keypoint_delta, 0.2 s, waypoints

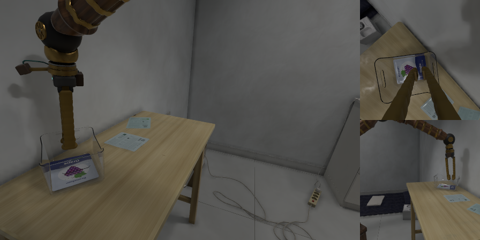R -343 300 528, -12 99 5, -56 -11 82, 15. Camera 395, 2 37 93, 100 -6 0

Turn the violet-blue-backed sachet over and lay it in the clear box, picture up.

R542417475492507487451479551
